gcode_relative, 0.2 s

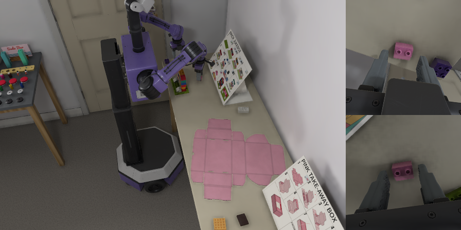R 428 96 30, 0 0 -100, -46 -89 0, 48. L 329 326 47, 0 0 -100, -98 -18 0, 48. Base. Camera 2 -1501 1479, 9 66 -74, 98 -20 -5

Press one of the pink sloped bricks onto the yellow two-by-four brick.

T1 G91 G1 X0.5 Y0.0 Z-5.8
